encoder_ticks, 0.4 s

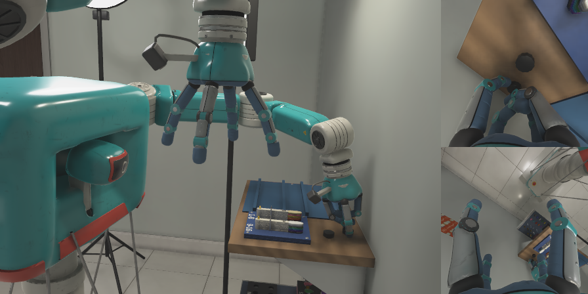R joints 117 56 -74 100 121 -99 -17, 405 -141 257, 0 0 -100, 0 100 0, 126, tips 0 -73 123, 72 0 123, 0 72 123, -72 0 123. L joints 82 49 -73 82 -103 78 -121, 598 230 11, 25 4 -97, -96 -14 -25, 0, tips 0 -12 104, 17 0 124, 0 16 78, -16 0 123. Torso joints 341. Base. Camera 546 -604 355, -28 94 -21, 96 29 3
3377,2685,1202,3190,3423,926,1850,126,0,-73,123,72,0,123,0,72,123,-72,0,123,2982,2603,1212,2976,877,2936,673,0,0,-12,104,17,0,124,0,16,78,-16,0,123,341,0,0,2048

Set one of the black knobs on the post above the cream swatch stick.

3377,2685,1202,3190,3423,926,1850,126,0,-73,123,72,0,123,0,72,123,-72,0,123,2997,2610,1218,2980,890,2953,671,0,0,-14,101,11,0,121,0,17,80,-10,0,121,341,0,0,2048
